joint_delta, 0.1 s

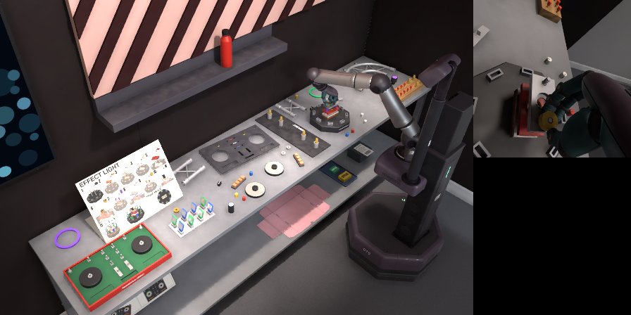R joints -30 39 -16 64 -17 104 132, 542 94 137, 0 0 -100, -45 -89 0, 11, tips 5 36 122, 24 62 125, 5 61 124, -10 43 56, -22 42 51. Torso joints 444. Base. Camera -721 1803 1588, 57 -48 -67, -64 -77 -1

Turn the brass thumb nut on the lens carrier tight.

R503503499493502500501489t502502499i499499499m500499499r500500500l501500500 B500500500
